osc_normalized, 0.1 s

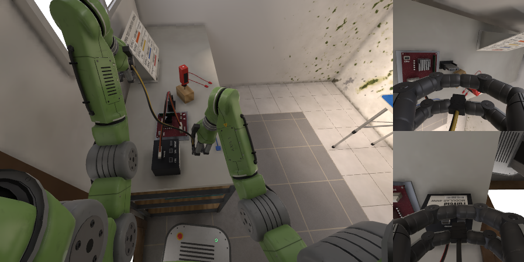R 425 35 1035, -5 30 -95, -98 -18 -1, 0, tips 18 -7 129, 18 3 129, -18 16 129, -18 -16 129. L 582 294 1261, 57 13 -81, 78 22 58, 0, tips 18 6 129, 18 -3 129, -18 -16 129, -18 14 127. Base. Camera 105 7 1593, 58 5 -81, 9 -100 0

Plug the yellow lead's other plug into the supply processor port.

[-0.058, 0.035, -0.013, 0.008, 0.006, -0.015, 1.00, 0.000, 0.000, 0.000, 0.000, 0.000, 0.000, 0.000, 0.000, 0.000, 0.000, 0.000, 0.000, -0.001, -0.011, -0.122, -0.072, 0.104, -0.032, 1.00, 0.000, 0.000, 0.000, 0.000, 0.000, 0.000, 0.000, 0.000, 0.000, 0.000, 0.000, 0.000, 0.000, 0.000, 0.000]
